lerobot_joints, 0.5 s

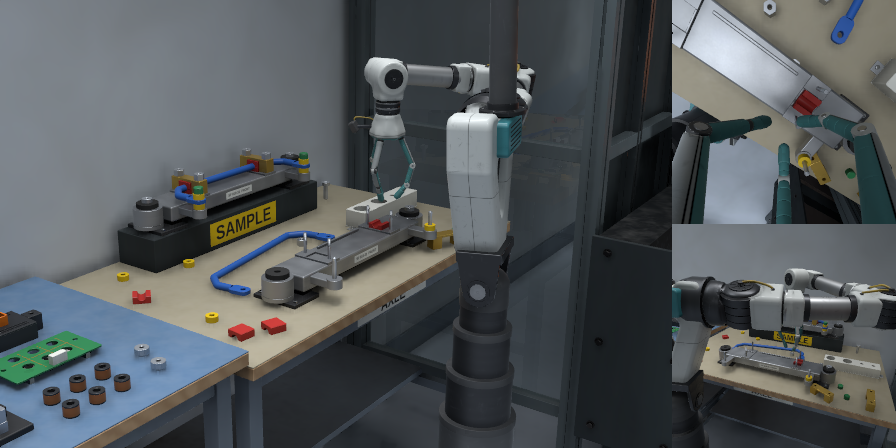R joints 110 89 -99 128 -85 97 -40, 324 -351 984, 0 0 -100, -18 -98 0, 37, tips 0 -25 199, 21 13 199, -21 12 199. Torso joints 342. Base. Camera -347 1753 1648, 34 -89 -32, -93 -36 0
{"j1.pos": 109.9, "j2.pos": 88.8, "j3.pos": -98.9, "j4.pos": 128.0, "j5.pos": -85.2, "j6.pos": 97.0, "j7.pos": -40.5, "grip.pos": 21, "thumb_x.pos": 0.0, "thumb_y.pos": -24.8, "thumb_z.pos": 199.3, "index_x.pos": 21.3, "index_y.pos": 12.9, "index_z.pos": 199.4, "middle_x.pos": -21.4, "middle_y.pos": 12.2, "middle_z.pos": 199.3, "t1.pos": 342.0, "forward.pos": 0.0, "left.pos": 0.0, "turn_left.pos": 0.0}

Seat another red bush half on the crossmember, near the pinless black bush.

{"j1.pos": 109.9, "j2.pos": 89.7, "j3.pos": -98.9, "j4.pos": 128.1, "j5.pos": -85.3, "j6.pos": 97.0, "j7.pos": -41.3, "grip.pos": 21, "thumb_x.pos": 0.0, "thumb_y.pos": -24.9, "thumb_z.pos": 199.3, "index_x.pos": 21.2, "index_y.pos": 12.7, "index_z.pos": 199.4, "middle_x.pos": -21.3, "middle_y.pos": 12.1, "middle_z.pos": 199.3, "t1.pos": 342.0, "forward.pos": 55.8, "left.pos": 78.4, "turn_left.pos": 14.6}
